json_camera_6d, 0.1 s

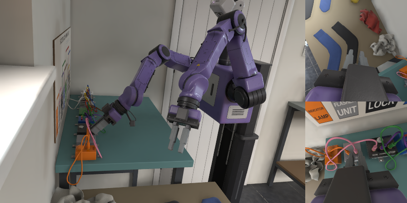R -240 115 1052, -76 65 3, -24 -32 92, 16. L 70 138 758, -29 93 -23, -92 -20 33, 20. Base. Camera 1349, 11 -95 -31
{"right": {"position": [-0.240, 0.115, 1.052], "rotation": [-0.609, -0.685, -0.399, -0.237, -0.323, 0.916], "gripper": 0.016}, "left": {"position": [0.070, 0.138, 0.758], "rotation": [-0.258, -0.306, -0.916, -0.922, -0.204, 0.328], "gripper": 0.020}, "base": [0.000, 0.000, 0.000]}

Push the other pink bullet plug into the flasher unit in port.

{"right": {"position": [-0.200, 0.073, 1.069], "rotation": [-0.610, -0.686, -0.397, -0.234, -0.323, 0.917], "gripper": 0.016}, "left": {"position": [0.071, 0.138, 0.758], "rotation": [-0.258, -0.307, -0.916, -0.922, -0.204, 0.328], "gripper": 0.020}, "base": [0.000, 0.000, 0.000]}
